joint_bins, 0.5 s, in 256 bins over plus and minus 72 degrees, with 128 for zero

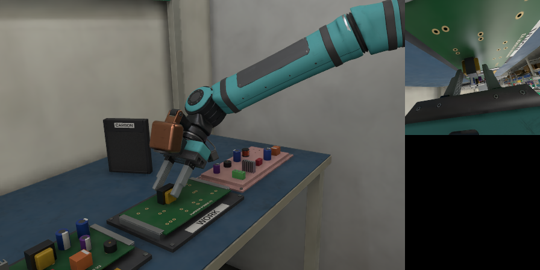R joints 1 11 105 52 62 -100, 780 145 51, 19 69 -70, -96 27 0, 45. Camera 420 795 391, 36 -89 -28, -93 -37 -4

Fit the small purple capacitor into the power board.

135 121 130 127 128 136 83
